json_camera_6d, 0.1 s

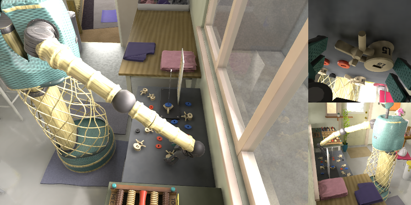R 103 328 1272, -58 31 75, -46 64 -61, 107. Base. Camera 1171, 0 -69 -72
{"arm": {"position": [0.103, 0.328, 1.272], "rotation": [0.677, 0.699, 0.232, -0.456, 0.645, -0.614], "gripper": 0.107}, "base": [0.000, 0.000, 0.000]}

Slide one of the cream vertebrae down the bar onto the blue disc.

{"arm": {"position": [0.104, 0.328, 1.273], "rotation": [0.682, 0.697, 0.222, -0.455, 0.643, -0.616], "gripper": 0.082}, "base": [0.000, 0.000, 0.000]}
